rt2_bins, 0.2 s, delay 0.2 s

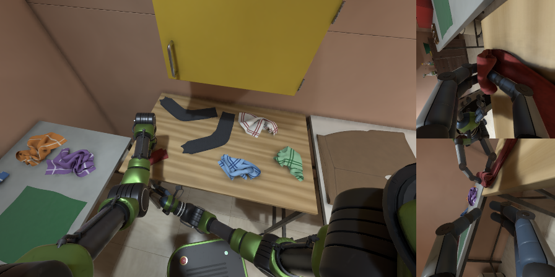R 423 194 805, 71 69 -14, 24 -43 -87, 14, tips 0 -16 146, 12 15 147, -12 16 146. L 549 258 816, -59 50 -64, 48 -42 -77, 5, tips 0 9 143, 12 -12 146, -12 -12 146. Base. Head -9 54. Camera 106 -11 1595, 57 -9 -82, -15 -99 0

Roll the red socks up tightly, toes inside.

0 128 128 128 128 128 128 226 128 128 128 128 128 128 128 128 128 129 127 129 113 111 129 255 128 128 128 128 128 128 128 128 128 128 128 128 128 128
